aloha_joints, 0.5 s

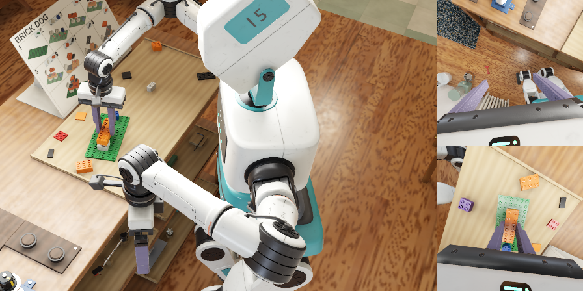R joints 103 50 -112 103 96 -77 -28, 462 -258 61, 0 0 -100, 98 -21 0, 30. L joints -14 127 36 120 -51 87 -135, 337 283 268, 0 0 -100, 0 -100 0, 128. Torso joints 322. Base. Camera 300 973 1338, -10 -67 -74, -99 8 7
[-0.241, 2.211, 0.626, 2.087, -0.883, 1.513, -2.364, 1.00, 1.802, 0.879, -1.960, 1.790, 1.670, -1.337, -0.488, 0.24, 0.322, 0.000, 0.000, 0.000]

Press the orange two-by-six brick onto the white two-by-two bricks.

[-0.241, 2.211, 0.626, 2.087, -0.883, 1.513, -2.364, 1.00, 1.792, 0.875, -1.961, 1.784, 1.665, -1.330, -0.489, 0.16, 0.322, 0.000, 0.000, 0.000]
